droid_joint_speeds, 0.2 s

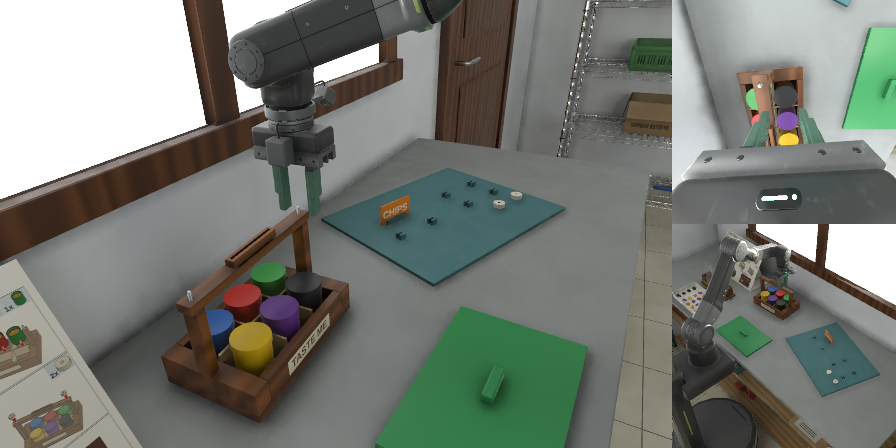R joints -13 54 55 0 72 -82, 702 86 222, 0 0 -100, -100 -9 0, 41. Torso joints 531. Base. Camera 299 574 526, 50 -72 -48, -84 -54 -5

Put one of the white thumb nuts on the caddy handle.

[0.39, -0.18, 0.47, 0.00, -0.30, -0.39, 0.59, 0.000, 0.000, 0.000, 0.00]
